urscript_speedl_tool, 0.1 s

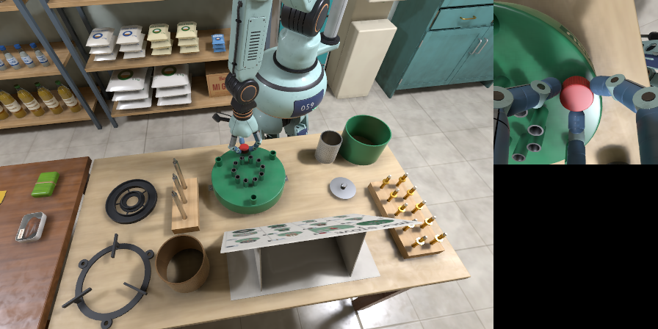R -17 681 596, 0 100 0, 71 -1 70, 34, tips 0 -25 145, 22 12 147, -21 13 147. Base. Camera 766, -1 80 61, 100 1 0

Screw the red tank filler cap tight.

speedl(in_tool([-0.001, -0.002, -0.009, 0.00, 0.01, -2.09]), a=5)
rq_move(194)
set_thumb([0.000, 0.000, 0.000])
set_index([0.000, 0.000, 0.000])
set_middle([0.000, 0.000, 0.000])
set_base([0.000, 0.000, 0.00])
